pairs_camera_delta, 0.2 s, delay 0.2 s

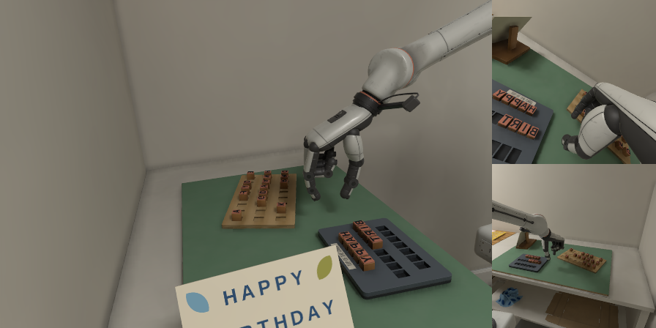R 189 61 798, 4 95 31, -100 6 -4, 25, tips 22 34 177, 22 99 178, 9 62 105, -14 57 93, -31 56 84. Base. Camera 431, -9 -94 -34

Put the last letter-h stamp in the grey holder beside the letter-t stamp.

position x=-42 y=-28 z=+91 rotation rx=+1.7 ry=+4.0 rz=+1.7 grip=-1 thumb thumb_x=+0 thumb_y=+0 thumb_z=+0 index index_x=+0 index_y=+0 index_z=+0 middle middle_x=+0 middle_y=+0 middle_z=+1 ring ring_x=+0 ring_y=+1 ring_z=+0 little little_x=+1 little_y=+0 little_z=+0 | base forward=+0 left=+0 turn_left=+0.0
